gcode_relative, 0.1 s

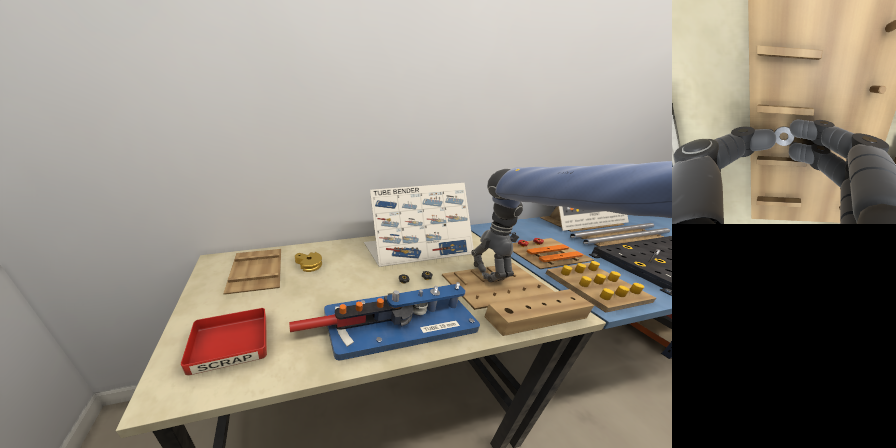R 999 -314 11, 0 0 -100, -89 -46 0, 15, tips 0 -21 159, 15 16 160, -15 17 160. Base. Camera 147 19 585, 86 24 -45, 26 -97 0

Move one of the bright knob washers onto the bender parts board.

G91 G1 X0.1 Y-0.2 Z5.6 A0.0 B0.0 C0.0 S21.3
M100 (thumb) 0.0 -1.6 0.1
M100 (index) 0.0 1.5 0.1
M100 (middle) 0.0 1.6 0.0
